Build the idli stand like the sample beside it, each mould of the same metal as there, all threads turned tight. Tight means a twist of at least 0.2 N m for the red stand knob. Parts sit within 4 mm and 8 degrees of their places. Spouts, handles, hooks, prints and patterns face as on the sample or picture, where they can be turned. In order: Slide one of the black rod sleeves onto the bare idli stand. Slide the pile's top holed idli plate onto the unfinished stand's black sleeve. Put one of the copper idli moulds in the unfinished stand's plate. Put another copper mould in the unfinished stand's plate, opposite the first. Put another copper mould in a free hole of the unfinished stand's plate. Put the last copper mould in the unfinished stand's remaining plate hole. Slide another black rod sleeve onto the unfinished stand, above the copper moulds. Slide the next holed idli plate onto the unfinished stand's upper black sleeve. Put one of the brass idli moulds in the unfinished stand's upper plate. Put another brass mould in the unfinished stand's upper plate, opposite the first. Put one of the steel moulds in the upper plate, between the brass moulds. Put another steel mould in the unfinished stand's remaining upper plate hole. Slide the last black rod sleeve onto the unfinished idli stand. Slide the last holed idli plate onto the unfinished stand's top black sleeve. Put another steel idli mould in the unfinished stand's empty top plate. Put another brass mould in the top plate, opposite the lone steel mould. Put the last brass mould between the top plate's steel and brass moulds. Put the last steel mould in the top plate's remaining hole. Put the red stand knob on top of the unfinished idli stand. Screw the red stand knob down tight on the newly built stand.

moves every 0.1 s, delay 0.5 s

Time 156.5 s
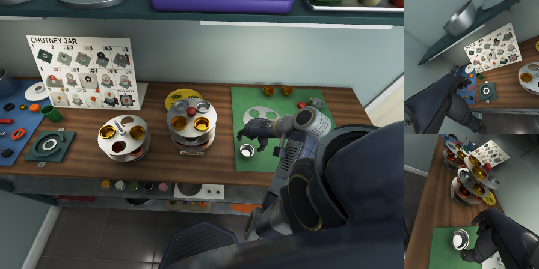C557 R544646332499600501419499558042t515507624i515586626m506543574r490541566l479539560e542633260 L372567301500600500538500408096t515512623i521394624m504394625r487393622l472396602e373565218 E478557

hold
R500508499
R500515499t500504500i500497500
R500514499t500505500i500496500
R501510500t500505500
R501506500t500504500i500496500
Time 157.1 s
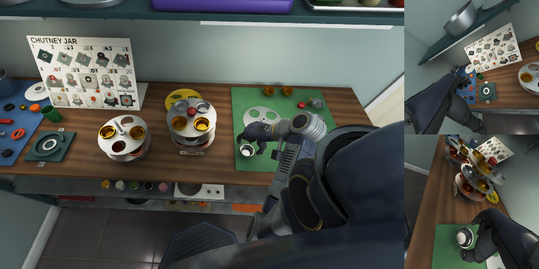C557 R544650332500600500418500558042t515507624i515586626m506543574r490541566l479539560e542633258 L372567301500600500538500408096t515512623i521394624m504394625r487393622l472396602e373565218 E478557

Rt500504500i500495500
Rt500499500i500495500
Rt501502500i501497500
Rt501508499i501494499m500500498r500500498l500500498
Rt501513499i501490499m500500497r500500497
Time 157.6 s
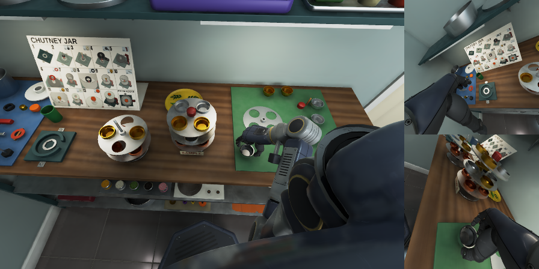C557 R544655332499600500419500558036t515511624i515583626m506543574r490541566l479539560e543633254 L372567301500600500538500408096t515512623i521394624m504394625r487393622l472396602e373565218 E478557

Rm500500497r500500497l501500497
Rt500513499i501488499m500500497r500500497
R501494499m500500497r500500497l501501498
R500485499m500500497r500500497l500500498
R499474501501500501500m500500497r500500497l500500498
R497465503502501502500
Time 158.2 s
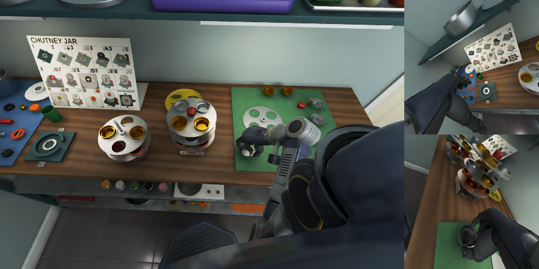C557 R544656332500600500419500558033t515513624i515580625m506543572r490541564l479539558e543633254 L372567301500600500538500408096t515512623i521394624m504394625r487393622l472396602e373565218 E478557

R491460506504502506500m500500497r500501497l500501498
R482458511507502510500
R477457514509501512500
R476455513508499511500m500501498r500501498l500501498
R475454512506496509500
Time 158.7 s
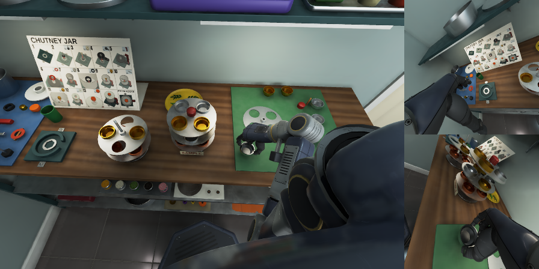C557 R543650332499600501419499558032t515514624i515580626m506543567r490540560l479540554e542633257 L372567301500600500538500408096t515512623i521394624m504394625r487393622l472396602e373565218 E478557

R472456511504494507500
R466461509503494505500
R459467507502494503500e486491530
R454474506501495501500
R450480505500495500500
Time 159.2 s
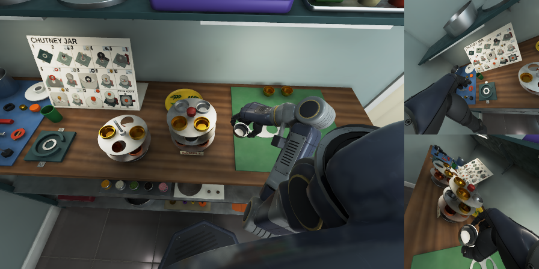C557 R533626338483598513421479558032t515514624i515580626m506544564r490541557l478541552e541633269 L372567301500600500538500408096t515512623i521394624m504394625r487393622l472396602e373565218 E478557

R448485504499496499500
R447489504499496498500
R447494505499496498500
R447498506499496497500
R446501507498496495500
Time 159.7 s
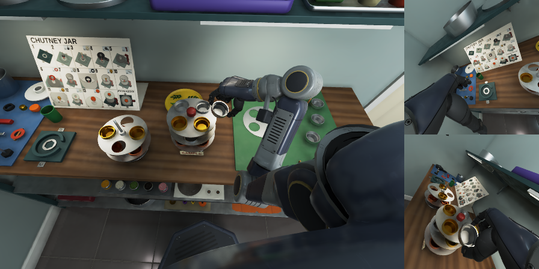C557 R512607343474595515418470548033t515514624i515580626m506544563r490542556l478541551e535629287 L372567301500600500538500408096t515512623i521394624m504394625r487393622l472396602e373565217 E478557

R446501508498496495500
R446501508498495494500
R446499508497494493500
R446497508497493493500
R446496508498493493500
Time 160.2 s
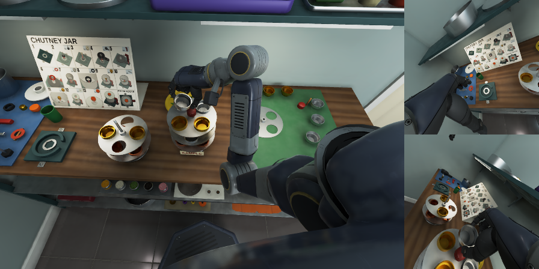C557 R483602346478597510413476542033t515514624i515580626m506544563r490542556l478541551e525624295 L372567301500600500538500408096t515512623i521394624m504394625r487393622l472396602e373565217 E478557

R448501506499493494500
R452511505499493495500
R464524503499494496500
R479536502
R491540501500499500500
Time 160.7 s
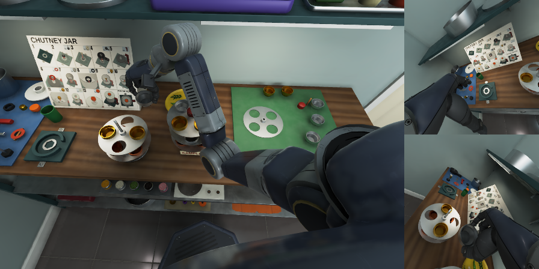C557 R453602350490599503406490534033t515514624i515580626m506544563r490542556l478541551e512612304 L372567301500600500538500408096t515512623i521394624m504394625r487393622l472396602e373565217 E478557

R498536500
R500527500
R501520500
R501513500500499500500
R502508500
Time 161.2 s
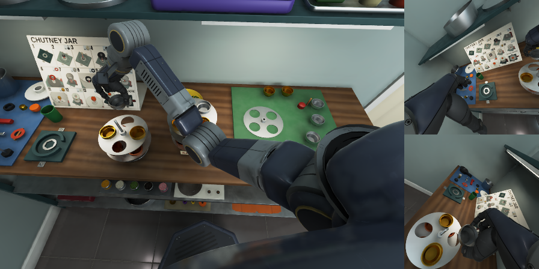C557 R430611352500600500403500524033t515514624i515580626m506544563r490542556l478541551e503603307 L372567301500600500538500408096t515512623i521394624m504394625r487393622l472396602e373565217 E478557

R502504499
R502501499
hold
hold
R501506500
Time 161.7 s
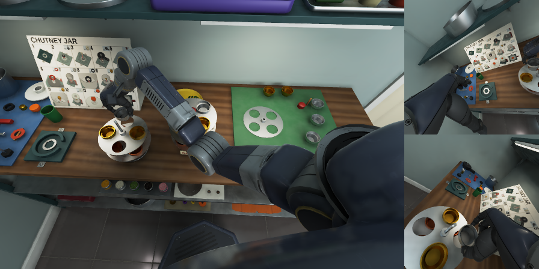C557 R429625353500600500403500523033t515514624i515580626m506544563r490542556l478541551e506608304 L372567301500600500538500408096t515512623i521394624m504394625r487393622l472396602e373565217 E478557

R501513500
R501516499
R501514499
R501511499
R501507499t500509499i501491499m500501500r500501500
R501504499t500503500i500497500m500501500
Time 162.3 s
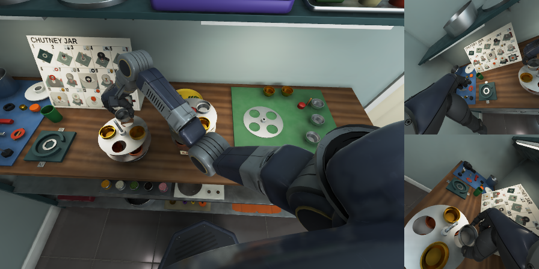C557 R429627353500600500403500522033t515514624i515580626m506544563r490542556l478541551e506609303 L372567301500600500538500408096t515512623i521394624m504394625r487393622l472396602e373565217 E478557

R502502499t500499500i500501500m500499500r500499500
Rt500498500i500502500m500499500r500499500
Rt500497500i500503500
Rt500496500i500504500
Ri500502500m500500502r500500501l500499501
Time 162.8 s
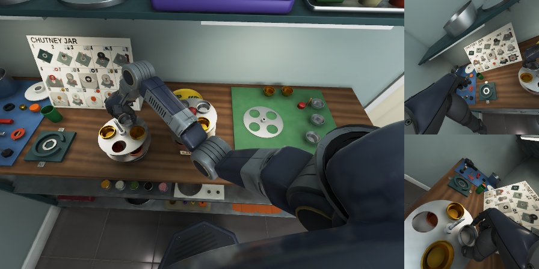C557 R429634353500600500403500522033t515514624i515580626m506545563r490542556l478541551e508611302 L372567301500600500538500408096t515512623i521394624m504394625r487393622l472396602e373565217 E478557

Ri500501500m500499506r500499504l501498503
R501494500t500498500i500501500m500499507l501499505
R501485500m500500506r500499507l500499503
R502475500i500501500m500501505l500500502e492492503
R504466500l500500502
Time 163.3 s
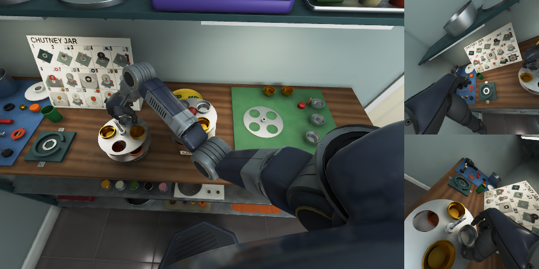C557 R429635353500600500403500522038t515511624i515584626m506544563r490542556l478541551e508612301 L372567301500600500538500408096t515512623i521394624m504394625r487393622l472396602e373565217 E478557

R508458500500501500500m500500502r500500502
R513452501501502500500m500500501l500500502
R522453503501502500500r500500501l500500502
R531457505500503500500
R540466506501505500500l500500501
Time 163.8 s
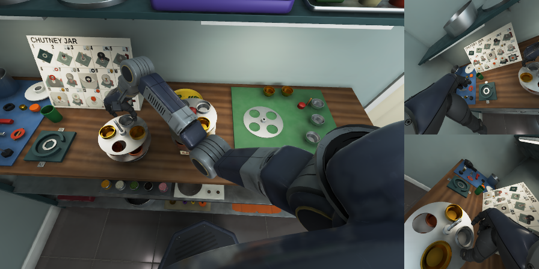C557 R429629353500600500403500522042t515508624i515586626m506543572r491540563l478539555e506610302 L372567301500600500538500408096t515512623i521394624m504394625r487393622l472396602e373565217 E478557

R547477507501506499500l501500501
R552489508501506499500
R554497509501506499500
R554505509501506499500
R554510509501506499500
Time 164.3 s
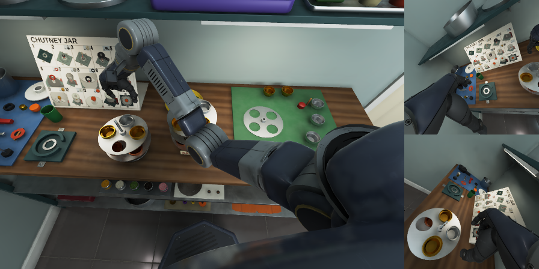C557 R438605355500600501403500526042t515507624i515586626m506544574r491540565l478539558e505604308 L372567301500600500538500408096t515512623i521394624m504394625r487393622l472396602e373565217 E478557

R553513507501506499500
R552515505501506499500
R552516504502506499500
R553515502502507499500
R553515499501507499500
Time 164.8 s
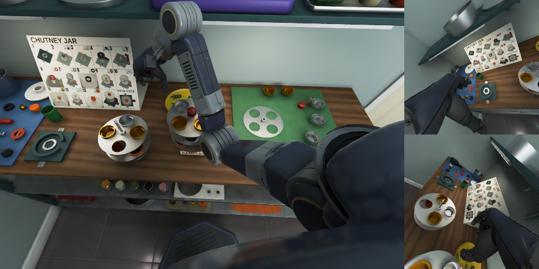C557 R465600359501600504407499537042t515507624i515586626m506544574r491540566l479539559e514608310 L372567301500600500538500408096t515512623i521394624m504394625r487393622l472396602e373565217 E478557

R552515497501506499500
R552515496501506498500
R552515495501506498500
R552516494501506499500
R552516493501506499500
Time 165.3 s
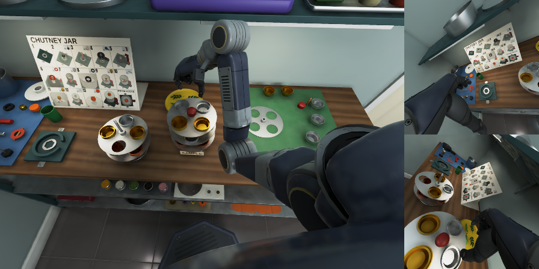C557 R493608362503600507412499548042t515507624i515586626m506544574r491540566l479539559e527618305 L372567301500600500538500408096t515512623i521394624m504394625r487393622l472396602e373565217 E478557

R552515492501506499500
R551515492501506498500
R551515492501507498500
R552515492501507499500
R552515491501506499500
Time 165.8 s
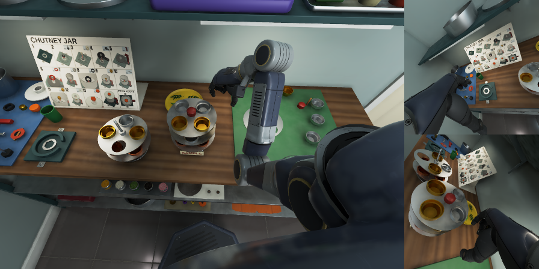C557 R521617360505599509418499558042t515507624i515586626m506544574r491540566l479539559e537625297 L372567301500600500538500408096t515512623i521394624m504394625r487393622l472396602e373565217 E478557

R551516491501506498500
R551515492501506498500
R551515492501506498500
R552515492502507499500e507498503
R552515492501507499500
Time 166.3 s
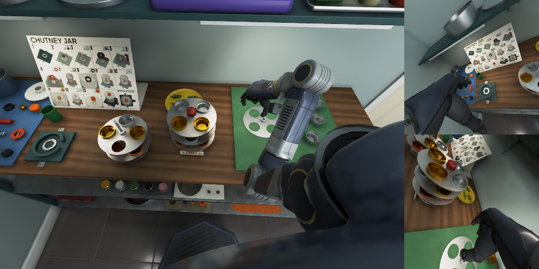C557 R549625357509599510426500567042t515507624i515586626m506544574r491540566l479539559e544629290 L372567301500600500538500408096t515512623i521394624m504394625r487393622l472396602e373565217 E478557

R551515492501506498500
R551515492501506498500
R549514492501506498500
R544514492501506498500
R536513494501505498500
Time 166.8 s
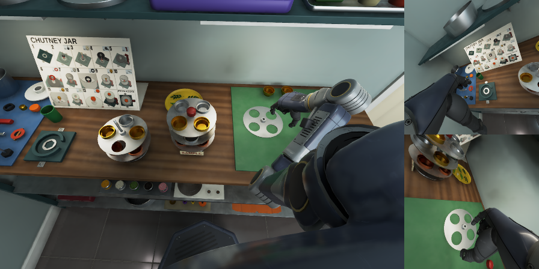C557 R577634352512599511434499576042t515507624i515586626m506544574r491540566l479539559e548629288 L372567301500600500538500408096t515512623i521394624m504394625r487393622l472396602e372565217 E478557

R528513495500503499500
R520513496500502499500
R512512498501502499500
R506510498
R502507499
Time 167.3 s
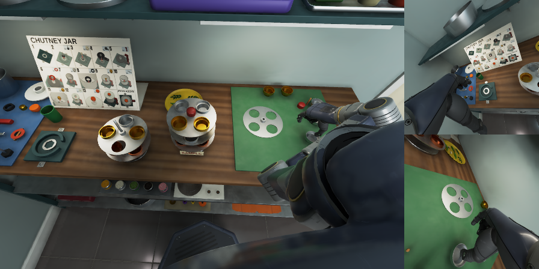C557 R603642349516598511443500582042t515507624i515586626m506544574r491540566l479539559e556627292 L372567301500600500538500408096t515512623i521394624m504394625r487393622l472396602e372565217 E478557

R500503499
hold
hold
hold
hold
